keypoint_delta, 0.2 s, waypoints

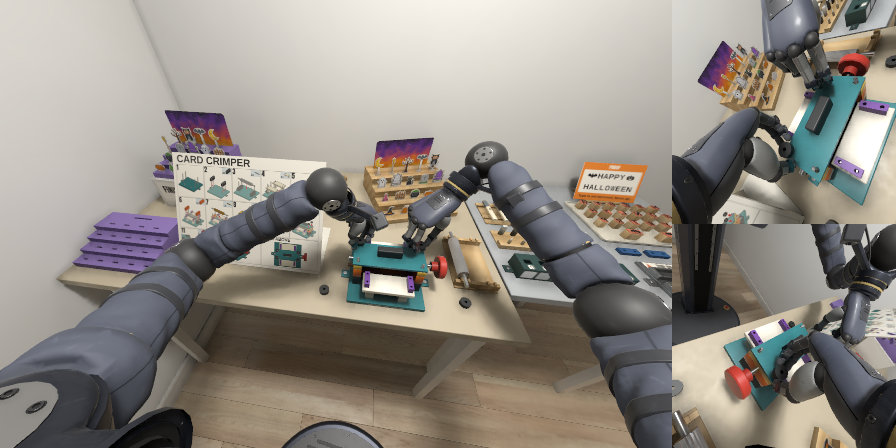R 209 402 373, 0 100 0, -94 0 -34, 19, tips 14 30 124, 24 65 125, 6 64 125, -10 43 57, -22 42 52. L 62 409 392, -1 100 -1, -67 -1 -74, 26, tips 13 -25 124, 23 -67 125, 7 -66 124, -10 -40 59, -22 -40 54. Base. Camera 523, 0 67 74, 100 0 0

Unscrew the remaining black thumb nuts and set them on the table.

R500500500485500495515500506t502512497i499493498m500495498r500500501l501500501 L499499500484500519518499484t501501500i500499500m500499500r500500501l500500501 B500500500
